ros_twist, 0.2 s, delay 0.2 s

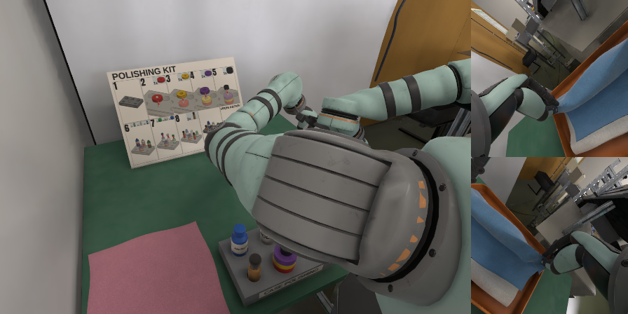R 471 59 105, 0 0 -100, 54 -84 0, 0, tips 15 38 102, 18 49 105, 3 43 104. L 639 151 92, 6 1 -100, -58 81 -2, 0, tips 9 -31 103, 17 -37 104, 3 -45 103. Base. Camera -118 295 532, 81 8 -58, 10 -99 0

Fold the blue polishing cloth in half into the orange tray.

right_twist: {linear: {x: -0.024, y: 0.039, z: -0.035}, angular: {x: 0.00, y: 0.00, z: 0.00}}
right_gripper: {position: 0.000}
right_thumb: {thumb_x: 0.000, thumb_y: 0.000, thumb_z: 0.000}
right_index: {index_x: 0.000, index_y: 0.000, index_z: 0.000}
right_middle: {middle_x: 0.000, middle_y: 0.000, middle_z: 0.000}
left_twist: {linear: {x: -0.017, y: 0.035, z: -0.013}, angular: {x: 0.00, y: 0.00, z: 0.00}}
left_gripper: {position: 0.000}
left_thumb: {thumb_x: 0.000, thumb_y: 0.000, thumb_z: 0.000}
left_index: {index_x: 0.000, index_y: 0.000, index_z: 0.000}
left_middle: {middle_x: 0.000, middle_y: 0.000, middle_z: 0.000}
cmd_vel: {linear: {x: 0.000, y: 0.000}, angular: {z: 0.00}}
